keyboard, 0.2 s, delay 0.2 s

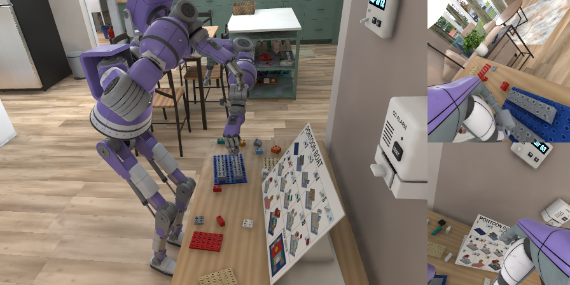R 4 342 896, 0 100 0, 92 0 -39, 96, tips 15 -12 123, 21 106 124, 4 106 125, -13 107 122. L 34 664 1024, 14 99 -7, 44 0 90, 15, tips 17 -26 124, 16 -67 125, 7 -45 63, -10 -43 56. Base. Camera 761, -4 52 85, 100 7 0

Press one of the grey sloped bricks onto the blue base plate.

L> a18 f2 w11 e8 x15
